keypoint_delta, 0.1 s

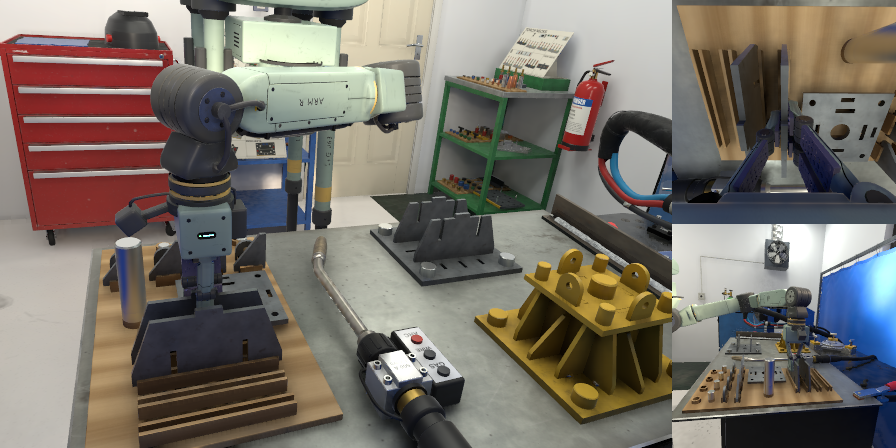R -129 347 500, 0 100 0, -36 0 93, 6. Base. Camera 432, 3 40 91, 100 -8 0

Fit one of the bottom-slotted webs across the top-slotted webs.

R500497500498501505502501495 B500500500
